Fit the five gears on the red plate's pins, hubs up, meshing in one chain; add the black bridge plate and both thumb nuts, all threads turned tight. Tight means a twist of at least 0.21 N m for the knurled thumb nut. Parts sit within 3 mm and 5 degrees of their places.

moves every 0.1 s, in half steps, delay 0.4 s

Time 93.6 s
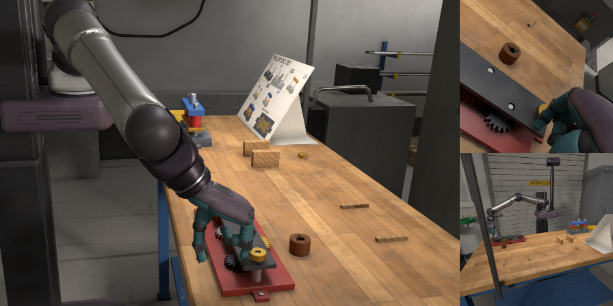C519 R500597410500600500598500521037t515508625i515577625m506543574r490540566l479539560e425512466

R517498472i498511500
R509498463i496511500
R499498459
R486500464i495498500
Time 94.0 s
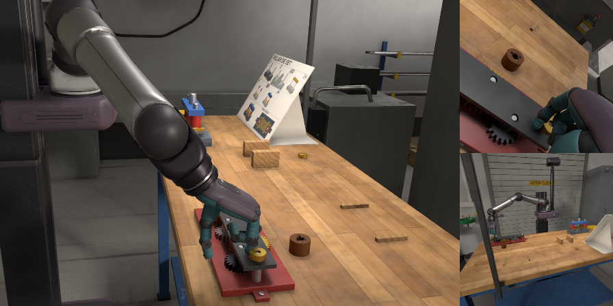C519 R504598412500600501598500522038t514508625i518578625m506543574r490540566l479539560e428514467

R480498477i496493500
Ri498490501
Ri500488501
R493498499i502488501
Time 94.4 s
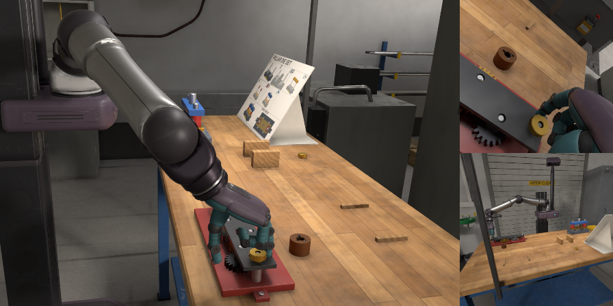C519 R506598407500600501597500522046t515508625i516596625m506543574r490540566l479539560e432521466

Ri502489501
Ri503490500
hold
R489498504i503494500
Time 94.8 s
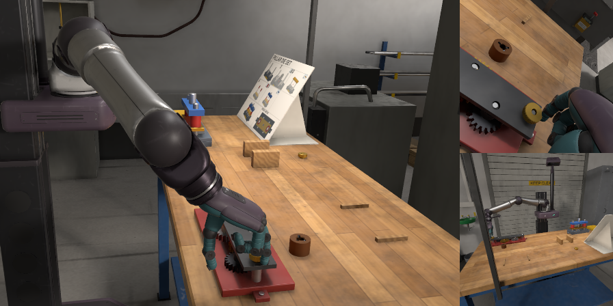C519 R504598405500600500598500521045t515508625i512592625m506543574r490540566l479539560e431522466

R481498507
R477498514i503497501
R476498524i503499501
R484500534i503501501
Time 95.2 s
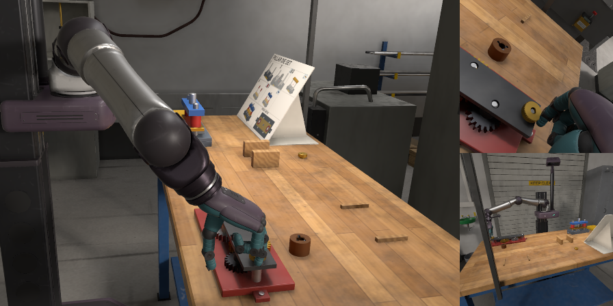C519 R504598404500600500598500521040t515508625i513583625m506543574r490540566l479539560e431522466

R493500539i503504500
R502500537i502506500
R510500528i501508500
R517498515i500508500
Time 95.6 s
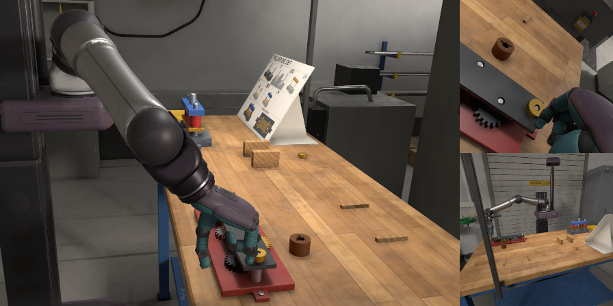C519 R501597406500600500598500521038t514508625i515578626m506543574r490540566l479539560e427516466

R522498506i499509500
R521498492
R522498482i499509499
R514498478i498509499
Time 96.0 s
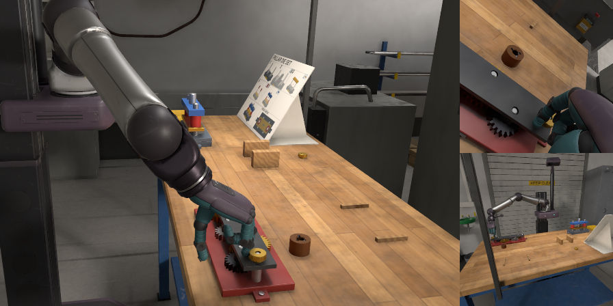C519 R501598411500600500598500521038t514508625i518580626m506543574r490540566l479539560e425512466

R510498480i496510499
Ri494508499
Ri493503499
Ri495496500
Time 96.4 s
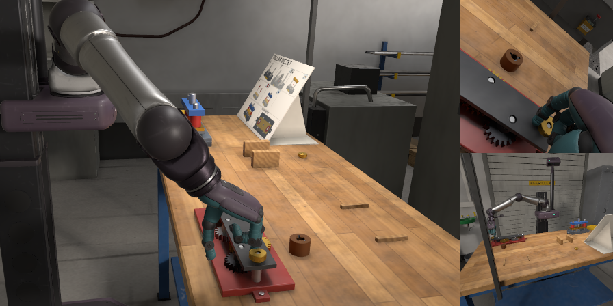C519 R504598411500600501597500523040t515508625i521582626m506543574r490540566l479539560e429516467

Ri495493500
R493496496i496491500
R492498485i497490501
R491498474i499488501
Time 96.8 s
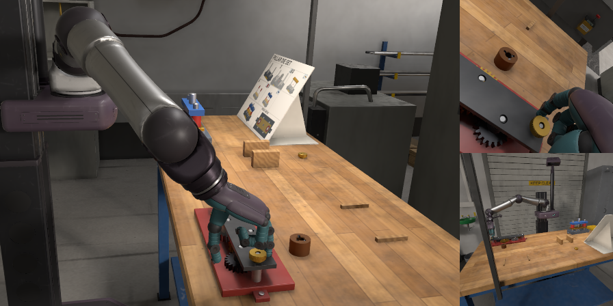C519 R506598409500600501597500522046t515508625i516595625m506543574r490540566l479539560e431517467

R485496468i500487501
R479498476i502486501
R472498489i502486500
R470498503i502487500
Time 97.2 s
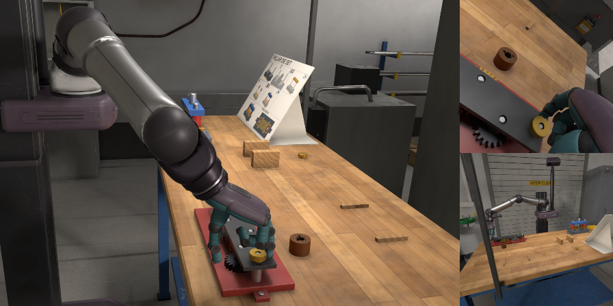C519 R506598409500600501597500522046t515508625i513594624m506543574r490540566l479539560e431518467

R473498519i503490500
R478496526i502500501
R488498532i501504501
R496500534i501507501
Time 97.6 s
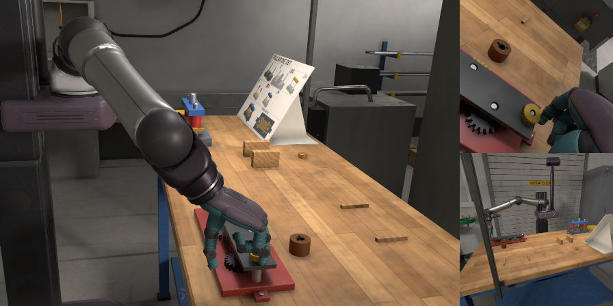C519 R504598404500600500598500521042t515508625i512586625m506543574r490540566l479539560e431522466

R506500532i501508500
R513500525i501509500
R521498513i500510499
R524498500i499509499
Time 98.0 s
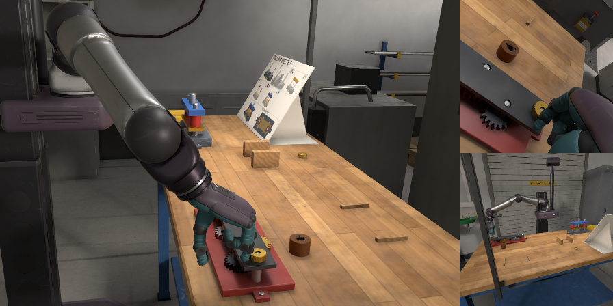C519 R500598408500600500598500521037t514508625i515577625m506543574r490540566l479539560e426515466

R525498487i499511499
R523498477i498515500
R520498477i497519500
Ri496523499
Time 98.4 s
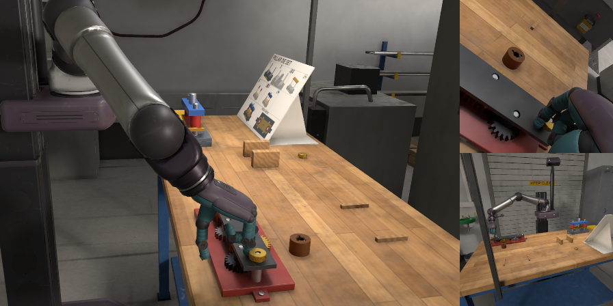C519 R502598412500600500598500522038t514508625i517578625m506543574r490540566l479539560e427512467

Ri494526498
Ri492528498
Ri491530497
Ri489532496
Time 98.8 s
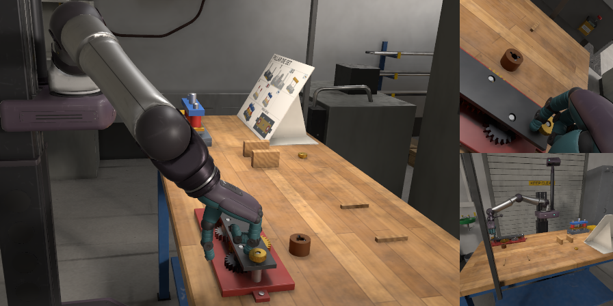C519 R503598411500600501597500523035t514508625i521572625m506543574r490540566l479539560e429516466

R507496492t500511500i492507500
R487490502t501505500i494501499
R478480507t501509499i496493498m500500498r500500498l500500498
R483470504t501513498i498486497m500500497r500500497l501500497
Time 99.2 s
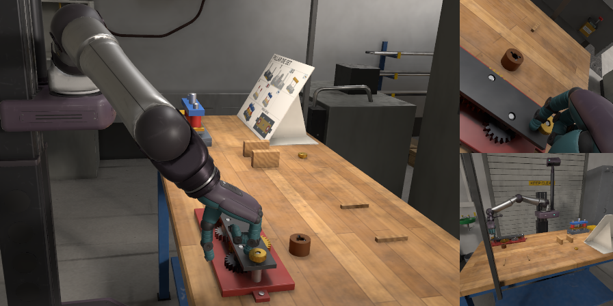C519 R503597411500600501597500524036t514508625i521574626m506543574r490540566l479539560e429517466

R507472504t501513498m500500497
R545480500t500500501i499506501m500500502r500500502l500500502
R565494496i499512502m500500502r500500502l500500502
R565506496t499494501m500500502r500500502
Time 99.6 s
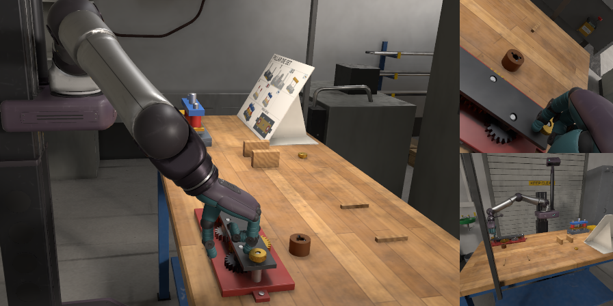C519 R502596411500600500597500523028t515515624i516573625m506543573r490540566l479539559e426512466

R548514497m500500501l500500501
R526522501
R510522501
R500516500
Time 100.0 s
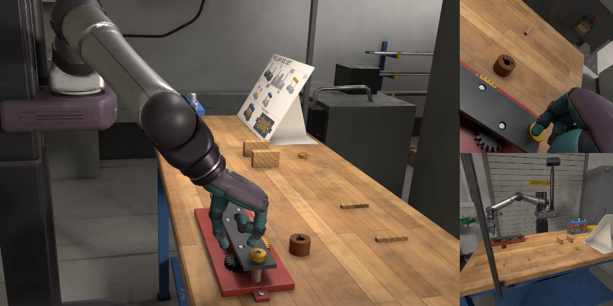C519 R509593411500600500598500521022t515521625i515573625m506543573r490540566l479539559e433515468

hold
hold
hold
hold
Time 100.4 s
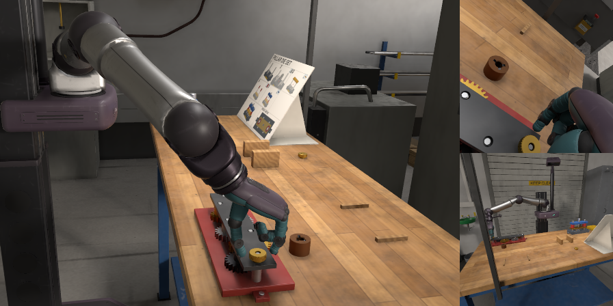C519 R513597411500600500598500521024t515520624i515574625m506543574r490540566l479539560e436520468

hold
R497496503
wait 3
Rt500505500i500496500
hold
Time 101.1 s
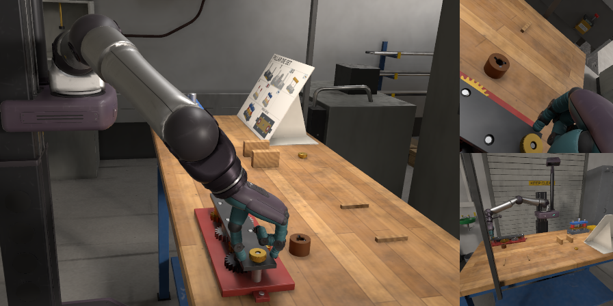C519 R513598411500600500598500521024t515520624i515574625m506543574r490540566l479539560e436520468

Rt500505500i500496500
Rt500504500i500496500
Rt500504500i500496500
Ri500496500
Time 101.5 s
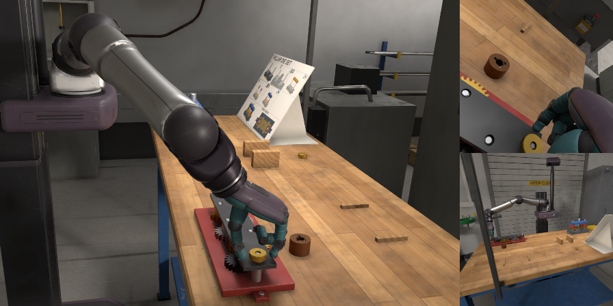C519 R513597411500600500598500521020t515523624i515572625m506543574r490540566l479539560e436520468

Rt500499500i500496500
Ri500496500
Rt500507499i500495499
Rt502521494i503481494m500500498r500500498l500500498
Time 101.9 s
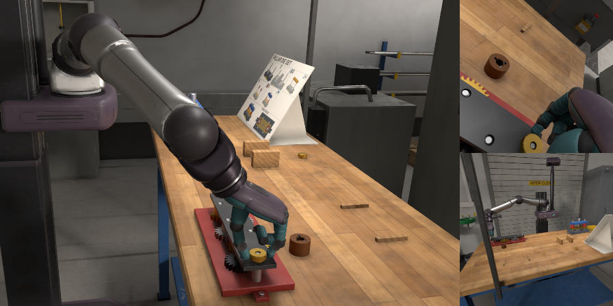C519 R513597411500600500598500521014t515526624i515568625m506543574r490540566l479539560e436520468

Rt503529490i504474489m500500497r500500497l501500497
Ri504474489m500500497
Rt503529489i505473488m500500497r500500497l501501497
R499496502500510500500t504533487i506470487m500500497r500500497
R499498502500522500500t505536484i507467484m500500497l500500498
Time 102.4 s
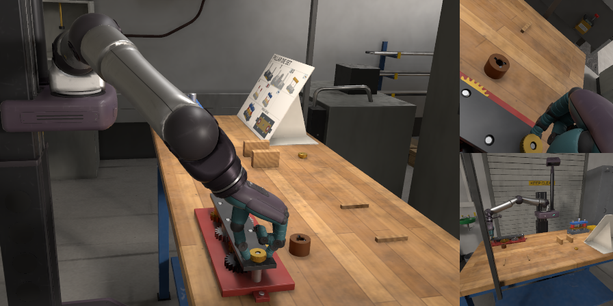C519 R513597411500600500598500521011t515528624i516565625m506543573r490540565l478539559e436520468

R499496502500532500500t506538483i507465483m500500497r500500497l500500498
R497496500500534500500m500500497l500500498
R497498500500536500500t508538483m500500497r500501497l500501498
R498498499500536500500m500500497l500501498
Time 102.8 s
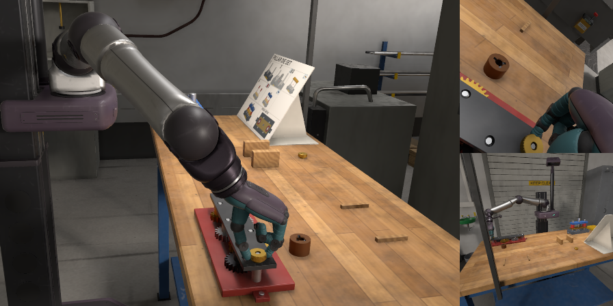C519 R513598411500600500599500517010t513528624i515564625m507543568r490540561l479540555e435518468

R498498499498530499500
R498496499498522499500t510538483i506466483m500501498r499501498l500501499
R497496497498516499500
R497496497500512500500
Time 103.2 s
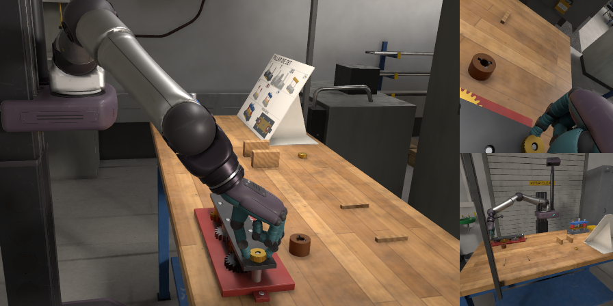C519 R513598411500600501600500496010t511529624i516564625m507543565r491541558l479541552e433510470

R497498497499512502500t511538482m500501500r500502499l500500499
R497498497499512502500
R497496497497512500500
R497496497498512499500
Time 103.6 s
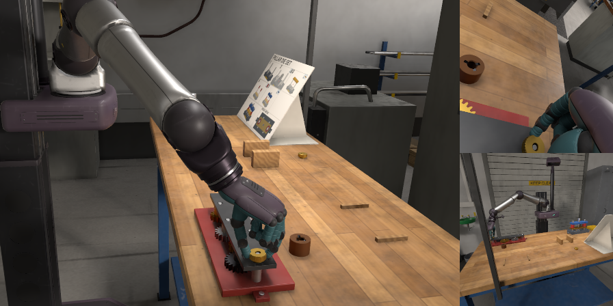C519 R514597411500600501599500486010t511529624i516563625m507544563r490542556l478542551e433507470

R497496497498514499500t512538482
R497496497500514500500
R497496497500514500500
R495498496500514500500i506467484
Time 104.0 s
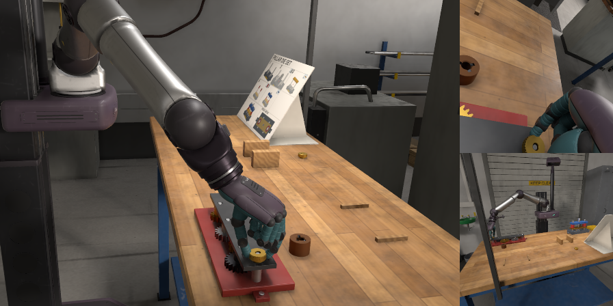C519 R514598411500600501598500479010t511529624i516563625m507545563r490543555l478542551e433505472

R497496497499520502500
R497496497497526500500
R497496497497526500500
R495496496498522499500
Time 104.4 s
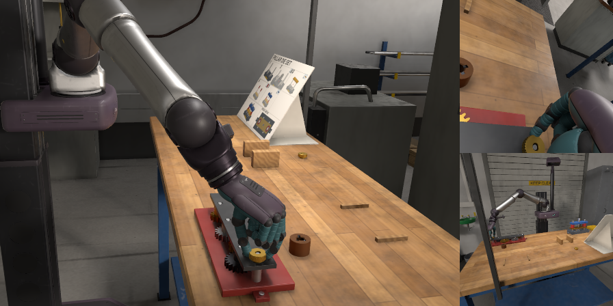C519 R514598411500600501596500472010t513529624i516563625m507545563r490543555l478542551e434503473

R495496496500516500500
R497498500500496500500
Rt512538482
R497498500
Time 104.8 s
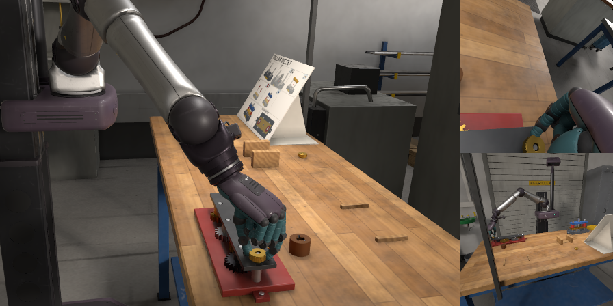C519 R514597411500600501592500461010t513529624i516563625m507545563r490543555l478542551e436500475

hold
hold
R497496500t507526490i503478491
Rt502506499i501494499
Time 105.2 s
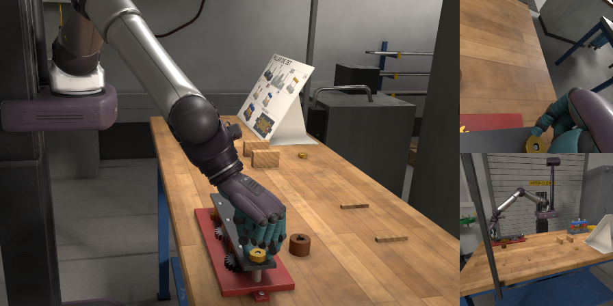C519 R514598411500600501592500461010t513529624i516563625m507545563r490543555l478542551e436500475

R497494500t500498500i501501500
R497488500t500497500i501503500
R499464507t500492500i500506500m500500501r500499501l500500501
R503438521t501485500i499516500m500499505r500498504l500499503
R514424557500494500500t501488500i499514500m500500506l501497504
R524428593500490500500t501494500i499507500m500500506r500498506l500499504
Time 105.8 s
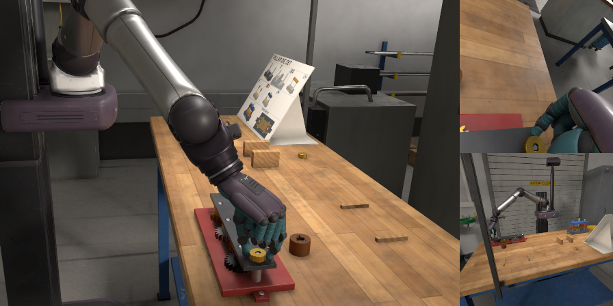C519 R514597411500600501592500461014t514526624i516566625m507545563r490543555l478542551e436500475

R532448624500486500500m500500506r500500504l501500502
R536468638500484500500t500501500i500498500r500500503l501500502
R537484645500482500500m500499503r500500502l501500502
R538492648500480500500r500500502
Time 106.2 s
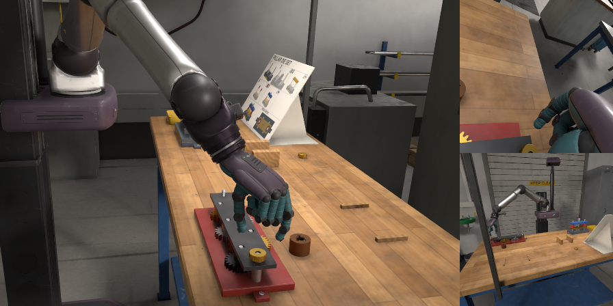C519 R515588417500600501593500462034t515514624i515580625m507545568r490541559l478539554e435493478

R539498649500480500500r500500502l500500502
R538498648500478500500r500500502
R539498649500478500500m499500501l500500502
R538498648500478500500r500499501
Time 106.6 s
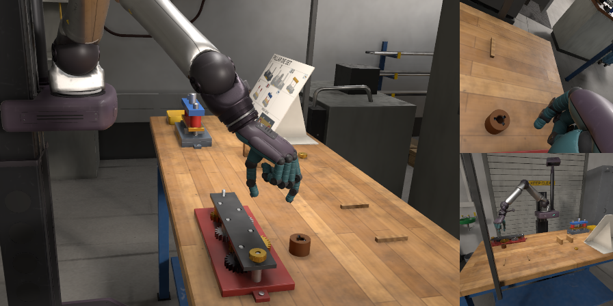C519 R522582440500600500596500471032t515514624i515579625m507544573r490541563l479540557e435481487

R536498649500476500500l500500501
R536498649500476500500
R536498649500476500500
R538498648500476500500
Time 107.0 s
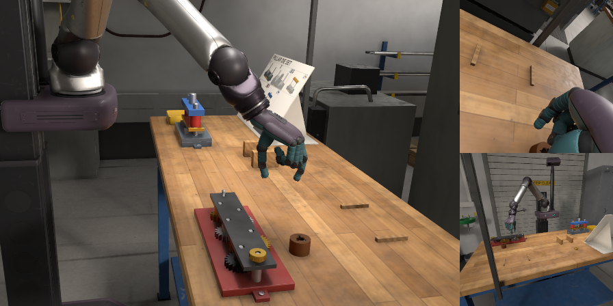C519 R529582468500600500599500485032t515515624i515579625m506544574r490541566l479540559e439474497

R538498648500474500500
R538498648500474500500
R538498648500474500500
R536498647500476500500
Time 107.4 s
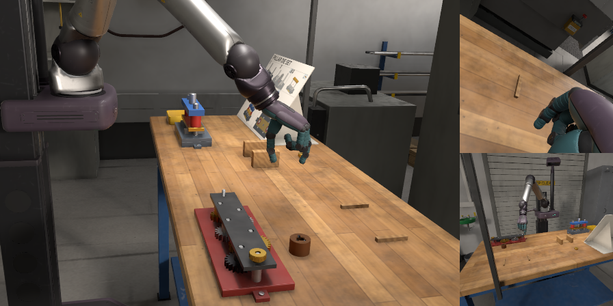C519 R536582494500600500600500500032t515515624i515579625m506544574r490540566l478539559e444471505

R536498647500476500500
R537498645501478498500
R538498648501478498500
R539498646500478500500
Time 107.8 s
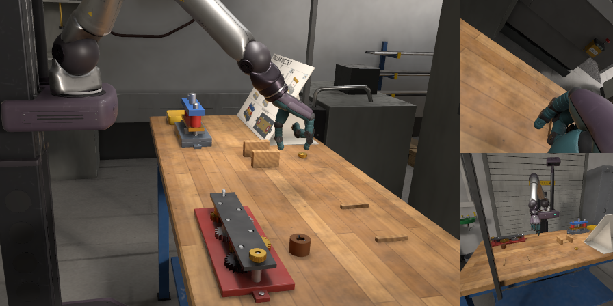C519 R543582519500600499599500515032t515515624i515579625m506544574r490540566l478539559e451471515

R538500648500478500500
R538502648500478500500
R537508645500480500500
R536518641501482498500
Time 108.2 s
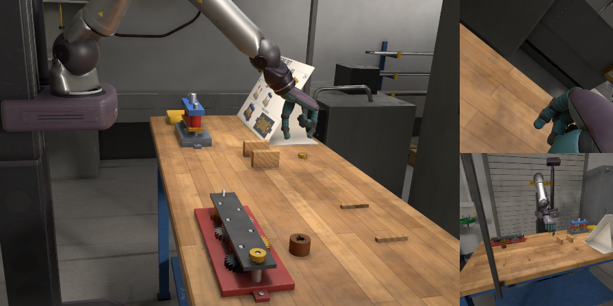C519 R549582545500600500596500528032t515515624i515579625m506544574r490540566l478539559e458472527

R532540627501484498500
R525562608501486498500
R517570571
R508566536
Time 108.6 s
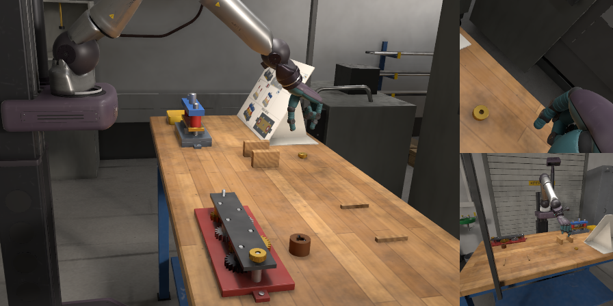C519 R556584570500600500592500540032t515515624i515579625m506544574r490540566l478539559e465476540

R502542513500498500500
R499520502
hold
hold
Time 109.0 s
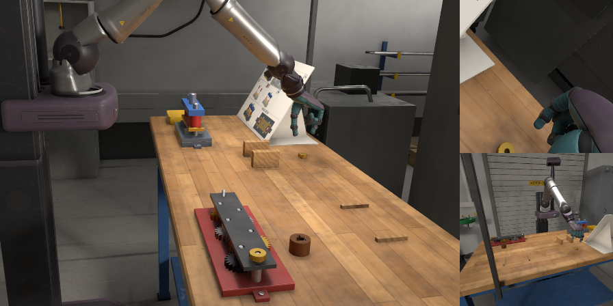C519 R560595585500600500589500545032t515515624i515579625m506544574r490540566l478539559e472485548

hold
hold
hold
R498498496
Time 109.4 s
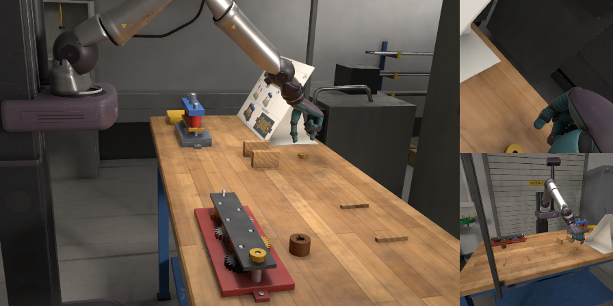C519 R560597585500600500589500546032t515515624i515579625m506544574r490540566l478539559e474487548

hold
hold
R500500497
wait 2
R498498499
R498500499t500505500i500495500
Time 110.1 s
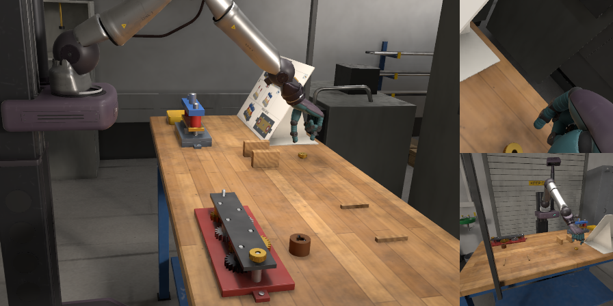C519 R560597585500600500589500546032t515515624i515579625m506544574r490540566l478539559e474487547

R498518499
R498540499t500505500i500495500
R498552499t500504500i500495500
R497554500t500504500
R498542499t500504500i500495500
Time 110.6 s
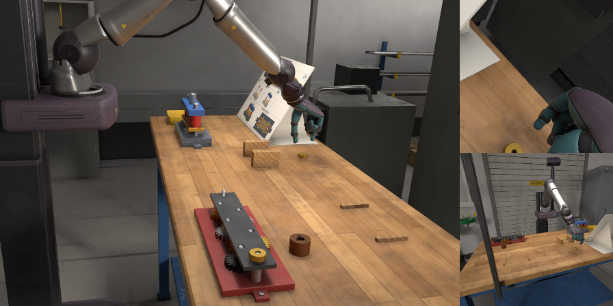C519 R560598584500600500589500546027t515518624i515576625m506544574r490540566l478539559e474488547

R496534499t500504500i500495500
Rt500504500i500495500
R497508500t500504500i500495500
Rt500504500i500495500
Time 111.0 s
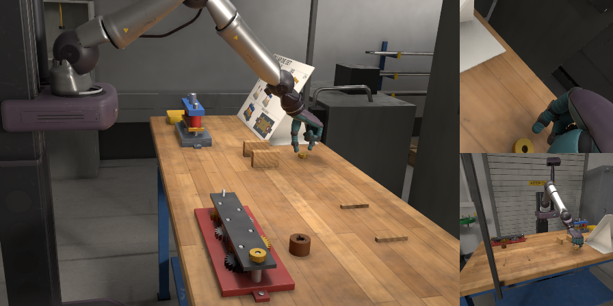C519 R560607584500600500589501546020t515522624i515571625m506544574r490540566l478539559e478494547

R498500499t500501500i499500500
Rt500505499i500495499m500500499
Rt501510497i501490497m501500497r500500497l501500498
Rt501514496i502485495
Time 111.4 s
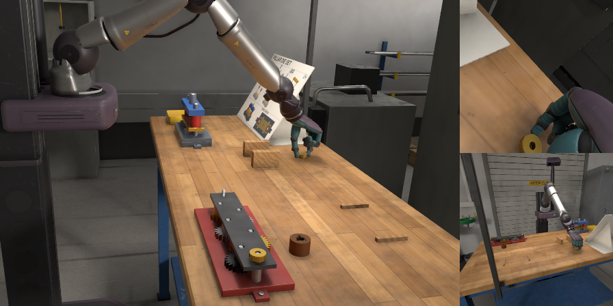C519 R560610584500600500589500546014t515526625i515566626m506544574r490540566l478539559e478495546

Ri502486496m500500497r500500497l501500497
Rt501514496i502486496m500500497r500500497
Rm500500497r500500497l500500498
Rm500500497r500500497l500500498
hold
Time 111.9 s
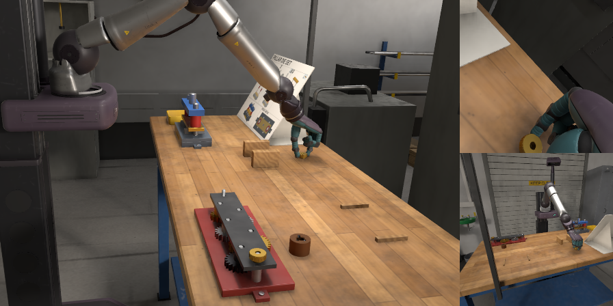C519 R560610584500600500589500546012t515527624i515565625m507544572r490540564l479539558e478496546

R498490499m500500497r500501497l500501498
R498478499
R498454499m500500497r500501498l500501498
R498428499
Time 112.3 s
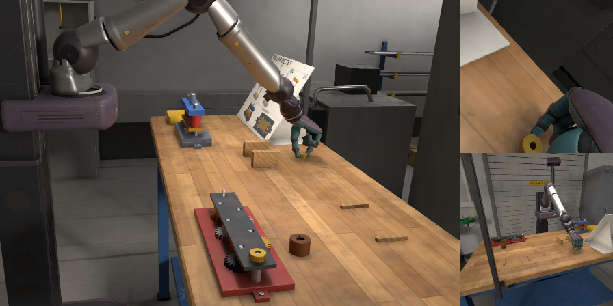C519 R560610584500600500589500546012t515528624i515565625m507544568r490540560l479540555e478496546

R492404488m500501498r499501498l500501498
R479386466
R461392436e439418460
R444412406t500513497m500500499r500502499e433426433
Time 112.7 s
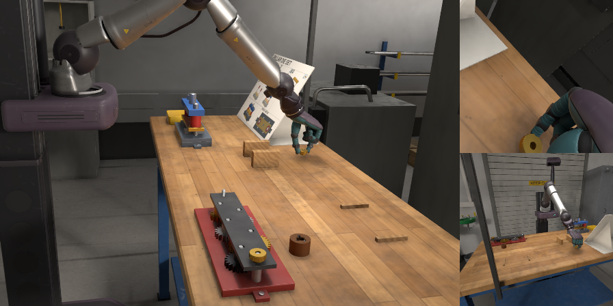C519 R560606584500600500589500546012t515528624i515565625m507544565r490541558l479541553e477493546

R433444385500500500500e436442412
R427468371e437458396
R424486369e438470389
R422494367e435482389
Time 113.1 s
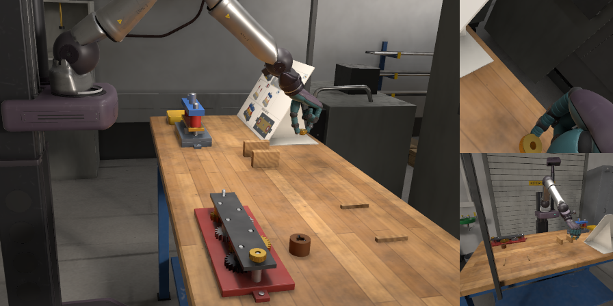C519 R556588578500600500589500546012t515528624i515565625m507545563r490541556l478542551e469481544

R422498367e431488391
R421498366e427494395
R421498366e422498401
R421498366e419502407
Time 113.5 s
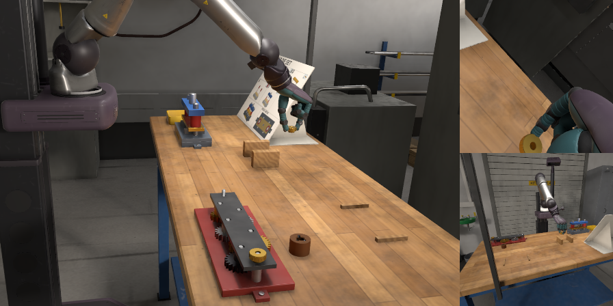C519 R544582556501600500589500546012t515528624i515565625m507545563r490543556l478542551e458472527

R422500367e415506415
R421500369e413508423
R421500369500498500500e414512432
R421498369
